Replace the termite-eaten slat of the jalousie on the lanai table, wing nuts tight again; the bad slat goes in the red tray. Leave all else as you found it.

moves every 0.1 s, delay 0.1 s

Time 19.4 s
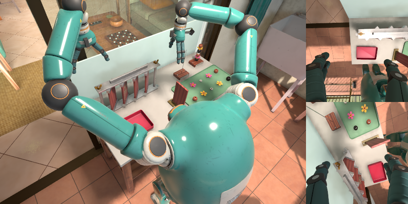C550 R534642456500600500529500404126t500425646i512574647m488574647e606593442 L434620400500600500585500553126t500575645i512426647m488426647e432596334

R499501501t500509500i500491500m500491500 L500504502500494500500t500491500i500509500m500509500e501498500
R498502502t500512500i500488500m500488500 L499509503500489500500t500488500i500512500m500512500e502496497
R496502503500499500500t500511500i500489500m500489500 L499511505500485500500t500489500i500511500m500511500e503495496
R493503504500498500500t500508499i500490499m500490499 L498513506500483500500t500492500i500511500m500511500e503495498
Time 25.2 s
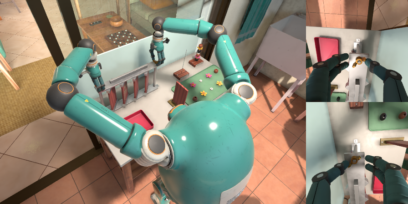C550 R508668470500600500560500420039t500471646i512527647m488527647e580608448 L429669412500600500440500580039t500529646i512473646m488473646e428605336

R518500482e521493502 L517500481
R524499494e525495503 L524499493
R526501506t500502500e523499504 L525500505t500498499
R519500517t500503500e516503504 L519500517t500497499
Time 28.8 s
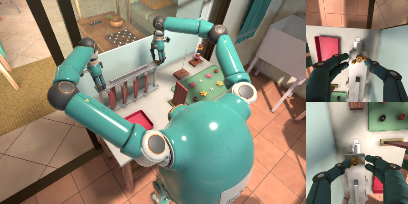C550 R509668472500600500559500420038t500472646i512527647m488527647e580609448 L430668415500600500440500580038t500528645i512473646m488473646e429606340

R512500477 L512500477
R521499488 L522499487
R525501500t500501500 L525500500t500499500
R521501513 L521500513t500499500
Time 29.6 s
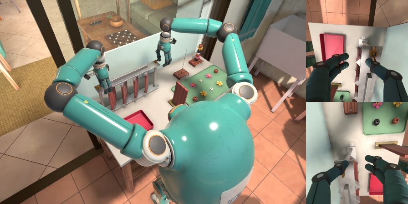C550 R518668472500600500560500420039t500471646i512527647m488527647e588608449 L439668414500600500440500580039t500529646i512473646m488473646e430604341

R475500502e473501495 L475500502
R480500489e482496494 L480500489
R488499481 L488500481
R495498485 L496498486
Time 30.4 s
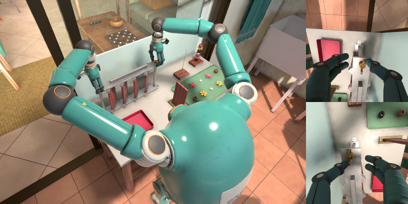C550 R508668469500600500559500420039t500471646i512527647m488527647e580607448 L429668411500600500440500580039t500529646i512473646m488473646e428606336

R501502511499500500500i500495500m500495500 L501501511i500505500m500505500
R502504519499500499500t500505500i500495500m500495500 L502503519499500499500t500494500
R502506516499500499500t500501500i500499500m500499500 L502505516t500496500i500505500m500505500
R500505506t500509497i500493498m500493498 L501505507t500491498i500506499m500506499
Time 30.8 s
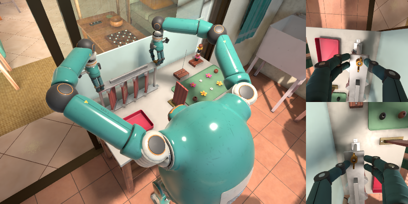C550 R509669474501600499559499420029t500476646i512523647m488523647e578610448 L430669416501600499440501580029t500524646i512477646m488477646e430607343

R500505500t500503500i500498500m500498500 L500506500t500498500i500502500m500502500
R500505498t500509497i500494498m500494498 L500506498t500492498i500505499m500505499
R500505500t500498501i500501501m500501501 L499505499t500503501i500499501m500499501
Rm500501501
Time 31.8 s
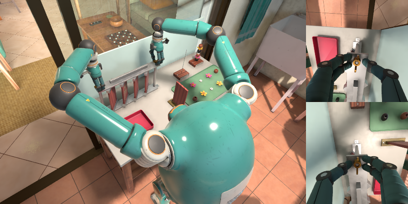C550 R509670475501600499560499420023t500480645i512520647m488520647e578611449 L430671417501600499440501580024t500521645i512480647m488480647e429608343

hold
Rt500495501 Li500501500
Rt500495501 Lm500501500
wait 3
Rt500497501 Lt500502501
hold
Rt500498501
Rm500502500
hold
hold
Rt500498501m500499500
Rt500499501
Rt500499500
Lt500502502
hold
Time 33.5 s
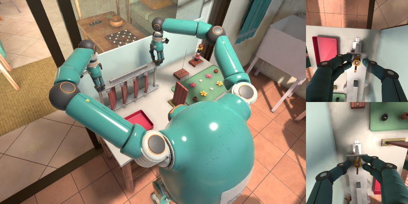C550 R509670475500600499560499420025t500478646i512521647m488520647e578611449 L430671417500600500440501580024t500521646i512480646m488480646e429608343

hold
Lt500502501
hold
Rt500500501 Lt500502500
hold
R500502501500502500500 L500502501499501500500
R501498501500507500500 L500500501499504500500
R501496501500509499500t500499500i500499500 L500498500500508499500
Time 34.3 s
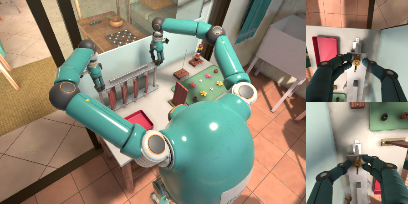C550 R509670475500600499559499419025t500479646i512521647m488520647e578611449 L430671417500600499441501581024t500521646i512480646m488480646e429607343

R500496500499506500500t500500499 L500497500500509499500
L500497500500508500500t500500499
Lt500499499
hold
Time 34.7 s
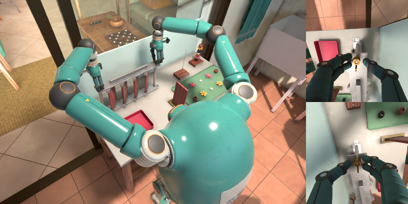C550 R509669475500600499551499414025t500478645i512520647m488520647e578610448 L430670417501600499451501587025t500523646i512480646m488480646e429608343

Rt500501500i500497500m500498500 L500500500t500498500i500501500m500501500
Rt500505500i500494500m500494500 Lt500495500i500505500m500505500e502496501
hold
Rt500505500i500494500m500494500 Lt500495500i500505500m500505500
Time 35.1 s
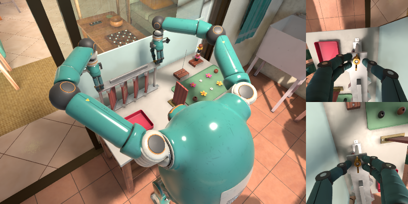C550 R509669475500600499551499414019t500481645i512517647m488517647e578610448 L430670417501600499451501587020t500519645i512483647m488482647e430606343

Rt500505500i500494500m500494500 Lt500495500i500505500m500505500
Rt500505500i500494500m500494500 Lt500495500i500505500m500505500
Rt500502500i500494499m500497499 Lt500498500i500505500m500505500
Ri500498499 L500501500t500501500i500501500m500505500
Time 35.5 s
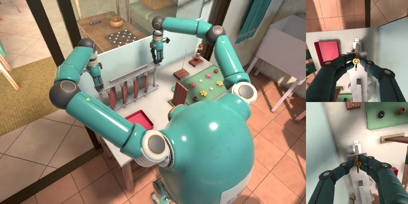C550 R509669475500600499551499414009t500485646i512511647m488512648e578610448 L430670417501600499451501587010t500515646i512487647m488488647e430606343

Rt500505498i500497498m500495498 Lt500497499i500502499m500502499
Rt500508497i500495498m500493498 Lt500492497i500504498m500503498
Rt500510496i500494498m500492497 Lt500490496i500505498m500503498
R500498500 L500499500t500493497i500504498
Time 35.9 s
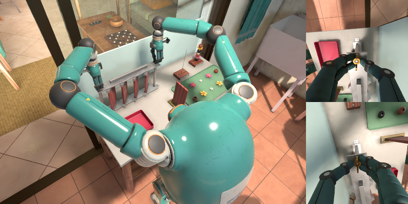C550 R509669475500600499551499414008t500486645i512510647m488512647e578610448 L430670417501600499451501587008t500514645i512488647m488489646e430607343

R500496500 L500496500
R500494500m500492497 L500493500i500505498
R500493500 L500493500
R500493500 L500493500t500494498m500504498
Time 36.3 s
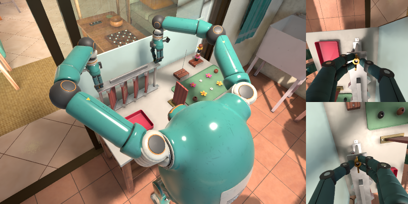C550 R509668475500600499551499414007t500486645i512509647m488511647e578610448 L430668417501600499451501587008t500513645i512488646m488489646e430606343

R500494500 L500494500
R500496500 L500496500
Lt500493498i500506498
hold
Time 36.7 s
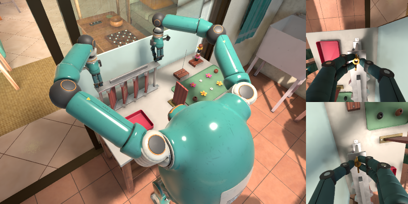C550 R509665475500600499551499414007t500486645i512509647m488511647e578609448 L430666417501600499451501587008t500513645i512488646m488489646e430605343

R500500500 L500500500
Lt500493497m500505498
R504500496e503495500 L500500495
R508500490500499500500 L500500488500498500500i500507498
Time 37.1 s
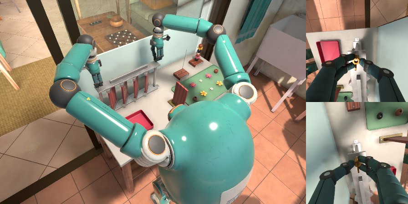C550 R509665475500600499551499414007t500486645i512509647m488511647e579608448 L430666417501600499451501587008t500513645i512488646m488489646e430605342

R516499480500497500500 L500499475499496500500t500493497
R524497470500496499500 L499499463499494499500i500507497
R529501464499495499500e536490501 L499505457499493499500
R530507462499495500500e534491500 L500514457499493500500
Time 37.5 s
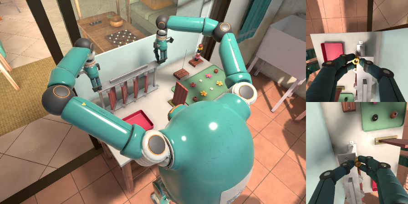C550 R515664467501600499555499416007t500486645i512509647m488511647e587605448 L429666407501600498447502585007t500513645i512488647m488489646e427604333

R523521471499496500500e524500502 L500529470499495500500
R513538484e511511506 L500542487
R505549495499499499500e500518508 L499549498500499499500
R502552500e495522509 L499550501
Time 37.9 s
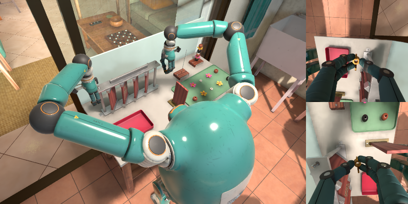C550 R524673454501600499559498419007t500486645i512509647m488511647e598605448 L429677394501600498441502581007t500513645i512488646m488489646e424608321

R499549500e493520507 L499547501
R500552499e491522507 L500550499
R500551499e491523507 L500550500
R501552500e490525506 L500550500
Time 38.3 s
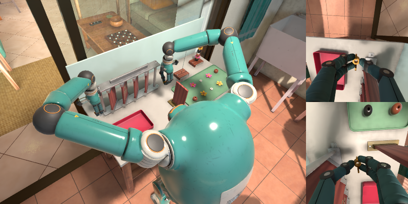C550 R525699453502600498559497420007t500486645i512509647m488511647e594617453 L428701394502600498440503580007t500513645i512488646m488489646e421617326

R500549500e490524505 L500546500
R499542500 L499539501
R501534499 L500531499
R500520500 L500518500500500501500
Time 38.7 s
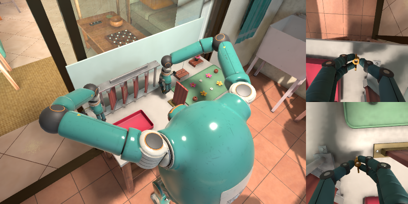C550 R525719453502600497560497420007t500486645i512509647m488511647e590627455 L428721394502600498440503580007t500513645i512488646m488489646e420625331

R500512501 L500510500
R500509500 L500508500
R500507500 L500507500
R500506500 L500506500
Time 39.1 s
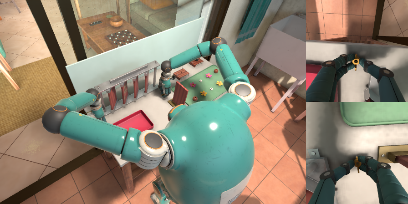C550 R525724453502600498560497420007t500486645i512509647m488511647e589630455 L428725394501600498440503580007t500513645i512488646m488489646e420627333

R500504500 L500504500
R500502500
hold
hold
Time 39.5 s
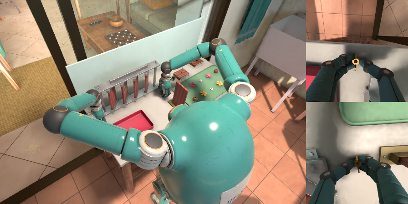C550 R525726454502600498560498420007t500487645i512509647m488511647e589630455 L428726394501600498440502580007t500512645i512488646m488489646e420627333

R500501500 L500501500
Rt500506498i500496499m500494498 Lt500495498i500506498m500505498
Rt500502499i500499499m500498499 L500500500t500498499i500502499m500502499
Rt500499500i500501500m500501500 Lt500501500i500499500m500499500
Rt500498500i500502500m500502500 Lt500502500i500498500m500498500
Rt500496500i500503500m500503500 Lt500504500i500497500m500497500
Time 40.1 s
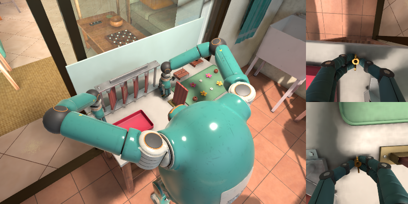C550 R525726454502600498560497420009t500486645i512511647m488513647e589630455 L428726394501600498440502580009t500513645i512487647m488487646e420627333

Rt500495500i500505500m500504500 Lt500505500i500496500m500496500
Rt500490501i500513500m500510500 Lt500509501i500492500m500491500
Rt500489501i500513500m500511500 Lt500510501i500494500m500493500
Rt500489501 Lt500510501
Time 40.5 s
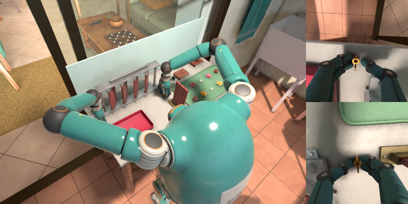C550 R525726453502600498560497420024t500479645i512520647m488520647e589630455 L428726394501600498440503580023t500520645i512480647m488480646e420627333

Rt500491501i500502500m500502500
R500499501t500493501m500499500 L500500500t500505501
R500493501i500498500m500498500 L500492500
R499483500t500498501 L500482500t500502501
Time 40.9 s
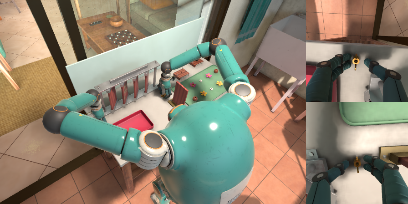C550 R525725454502600498560497420034t500471646i512523647m488523647e589630455 L428726394501600498440503580031t500527646i512479647m488479646e420627333

R496468497500502501500t500505500i500499500e504480497 L500466501t500497500e502481491
R492459493501505503500t500507500e505474496 L500453500t500496499e504476488
R483458485502510506500e502475495 L500446500t500496499e504475485
R475463477502516509500e496478494 L501446499e504478486
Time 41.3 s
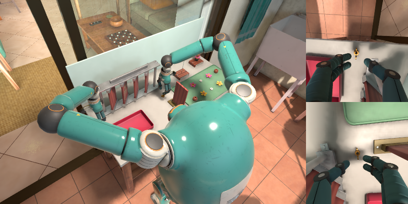C550 R521709451497600500553502415029t500476646i512522646m488522647e591620454 L428706394501600498440502580029t500524645i512479647m488478646e421617327

R469466474502519510500e491479493 L500445500e505480487
R468467473502519511500e488479491 L500443500e506481489
R470470474502519512500 L500445500e506482491
R473473478502521512500 L501445501e507481494
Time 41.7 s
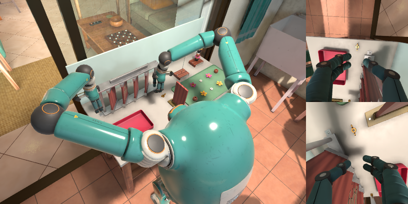C550 R506694440481598508526513404028t500477646i512522646m488522647e586611450 L428682394501600498440502580028t500524645i512479647m488478646e423609322

R480483487503524513500 L502446502
R486491496503527516500 L505448507500500499500t500501500
R492499501503528517500 L515465522t500497499i500503499m500502499
R494501504503529517500 L526483537499500499500t500498500i500501500m500501500
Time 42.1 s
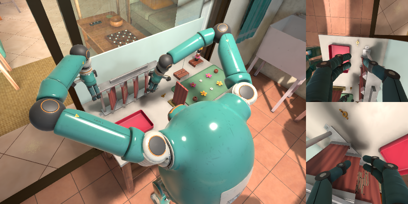C550 R499689437466591524485520403028t500477646i512522646m488522647e583607448 L431661398502600498440502580028t500523645i512479646m488479646e426602325

R495502506503529516500 L532496544499500499500i500502500m500501500
R495503507503529516500 L532500545500501499500t500495499i500504499m500504499e515495545
R495504506504529517500 L532502545500501498500t500500501i500499500m500500501e519496547
R496505506504529517500 L533502545e521500547
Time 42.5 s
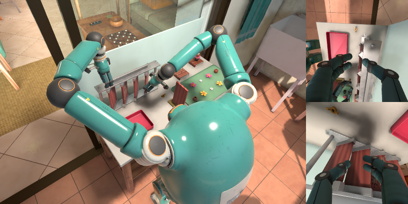C550 R497690441460580546442517421028t500477646i512522646m488522647e578611449 L446660417504600497441505581021t500520645i512482646m488481646e434600344

R496504507504529517500 L533502546500500499500m500498501
R496504507503528516500 L532502546500500498500t500501500
R496504506503524514500 L531502544
R497503505503518510500 L530502541500500499500
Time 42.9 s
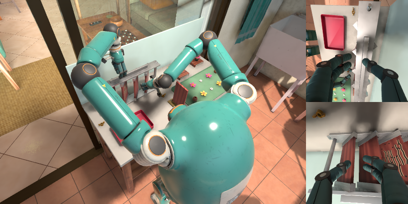C550 R495692444466567566413503451028t500477646i512522646m488522647e567619448 L461661436506600496441507581025t500522646i512479646m488479647e446603364

R499502502501510505500 L523501531
R500500500500503502500 L515501520
R500500499 L507501510
hold
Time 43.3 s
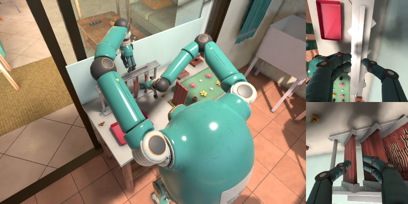C550 R495692445468564570409499459028t500477646i512522646m488522647e565621447 L470661445507600496441507581025t500522645i512479646m488479647e456606374

L499500500
hold
hold
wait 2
R500500506e501496499 L499504500500501499500
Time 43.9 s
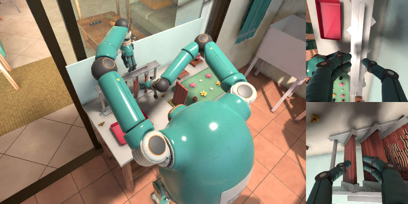C550 R495692445468564569409500458028t500477646i512522646m488522647e565621447 L469661446507600496441507581025t500522645i512479646m488479647e455606374

R500500513501500500500e505496501 L499509501
R499500519 L499515501
R498500522 L500517501
R498500519 L500515501
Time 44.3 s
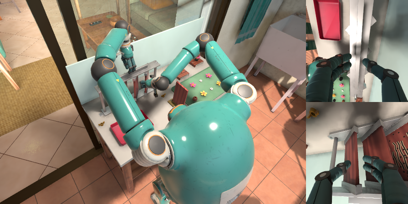C550 R495692451468564570409500459028t500477646i512522646m488522647e568620448 L469666446508600496442508581025t500522645i512479646m488479647e454609374

R498500515 L500511501
R499500508 L500506500
L500502500
hold
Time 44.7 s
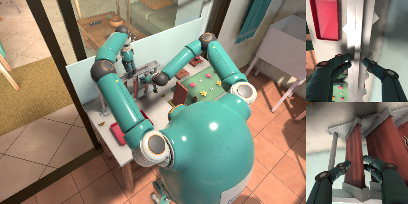C550 R495692456468564570409500458028t500477646i512522646m488522647e570620449 L469670446508600496442508581025t500522645i512479646m488479647e454610374

Rt500505500i500496500m500496500 Lt500496500i500503500m500504500
Rt500506500i500495500m500495500 Lt500495500i500504500m500505500
Rt500506500m500495500 Lt500495500i500504500m500505500
Rt500506500i500501500m500495500 Lt500495500i500504500m500505500
Rt500506500i500501500m500495500 L500500500t500495500i500504500m500505500
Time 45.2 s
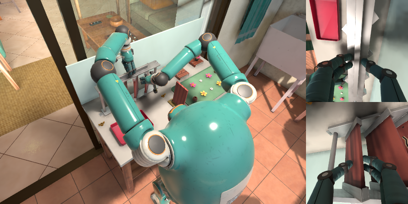C550 R495692456468564570409500458019t500482646i512519647m488518647e570620449 L469670446508600496442508581018t500517645i512482646m488483647e454610374

Rt500506500m500495500 Lt500495500i500504500m500505500
Rt500500499m500495500 Lt500498500i500504500m500506500
Rt500507497i500493498m500496498 Lt500501500i500504501m500501500
Rt500520490i500483494m500487494 Lt500498499i500501500m500502499
